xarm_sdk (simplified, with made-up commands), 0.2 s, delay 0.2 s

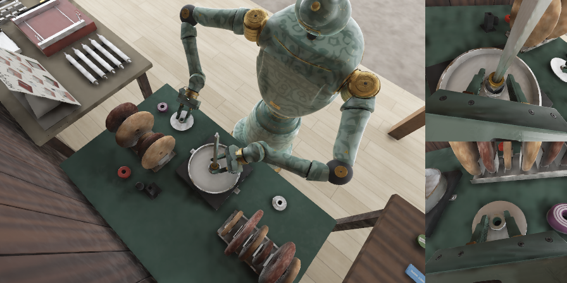R 517 -309 26, 79 21 -57, 25 -97 0, 34. L 601 -5 77, 62 -53 -58, -64 -76 1, 48. Base. Camera 867 192 1018, -33 -27 -90, -68 73 3
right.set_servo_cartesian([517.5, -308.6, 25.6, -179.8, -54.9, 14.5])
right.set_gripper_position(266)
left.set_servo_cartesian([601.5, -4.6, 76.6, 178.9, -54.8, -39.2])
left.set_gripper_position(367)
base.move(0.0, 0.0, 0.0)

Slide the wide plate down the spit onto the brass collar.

right.set_servo_cartesian([518.0, -308.1, 47.4, -179.9, -54.9, 14.5])
right.set_gripper_position(169)
left.set_servo_cartesian([590.0, 5.8, 90.4, 178.8, -54.8, -39.2])
base.move(-0.2, -0.1, 0.0)
